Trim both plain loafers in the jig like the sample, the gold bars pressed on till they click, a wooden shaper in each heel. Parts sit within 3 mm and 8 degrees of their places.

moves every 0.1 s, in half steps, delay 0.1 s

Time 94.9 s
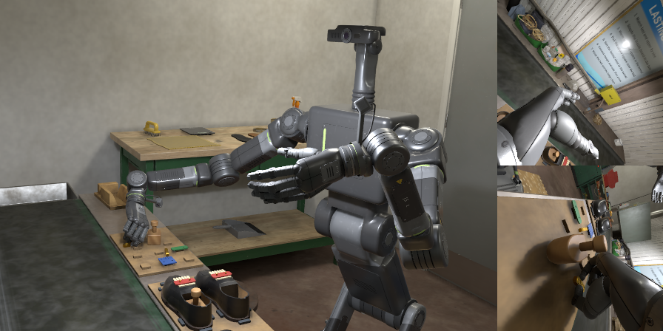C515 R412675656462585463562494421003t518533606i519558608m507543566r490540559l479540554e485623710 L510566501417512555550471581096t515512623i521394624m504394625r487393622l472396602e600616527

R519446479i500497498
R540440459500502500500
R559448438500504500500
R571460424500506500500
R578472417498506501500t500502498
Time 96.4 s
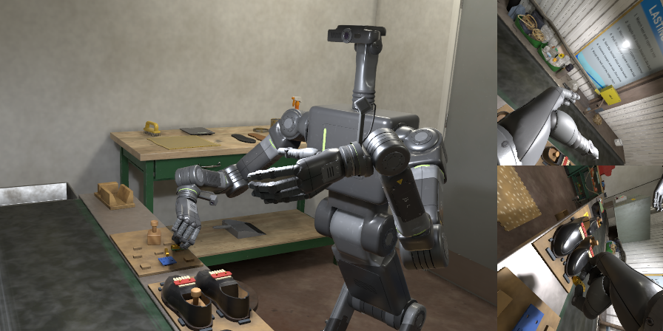C515 R458654605457585469552495415003t518533606i519558608m507544566r490542559l479541553e494633707 L511566501417512555550471581096t515512623i521394624m504394625r487393622l472396602e600616527

R580482416500504500500e514538416
R580482416500506500500e517536411
R578482420500506500500e519530410
R572488426500506500500
R564494434
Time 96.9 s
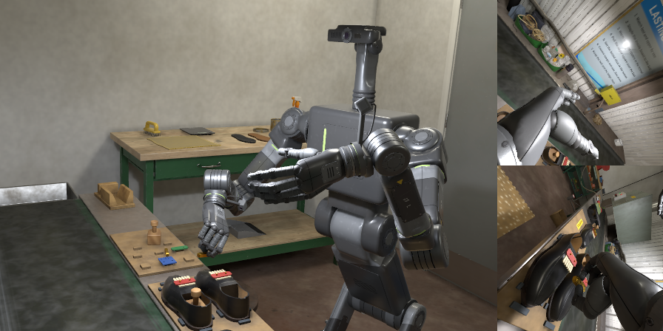C515 R478650583456585471547494412003t518533606i519558608m507544566r490542559l479541553e497642686 L511566500417512555550471581096t515512623i521394624m504394625r487393622l472396602e600616527

R543504457498502501500
R524512478
R508512494
hold
hold
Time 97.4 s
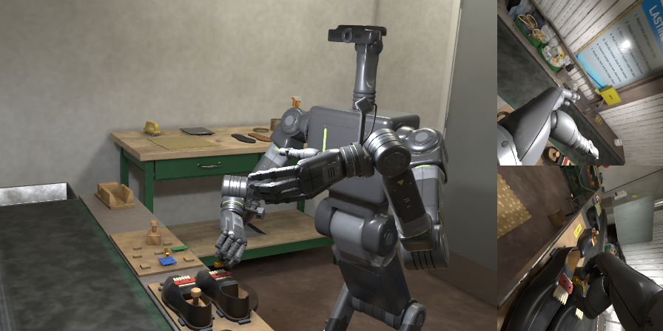C515 R488652573455585472546494411003t518533606i519558608m507544566r490542559l479541553e502645675 L511566500417512555550471581096t515512623i521394624m504394625r487393622l472396602e600616527

hold
hold
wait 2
R498498504
hold
hold
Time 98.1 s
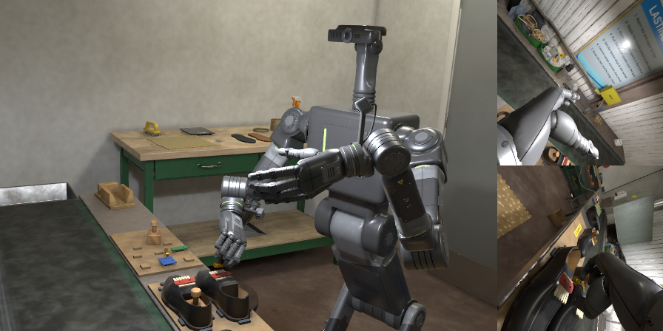C515 R487652573455585471546494411003t518533606i519558608m507544566r490542559l479541553e502645676 L511566500417512555550471581096t515512623i521394624m504394625r487393622l472396602e600616527

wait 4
R500504503501500494500
R500508503500500490500
R500510503500498490500
R501510504500498490500
R500512503
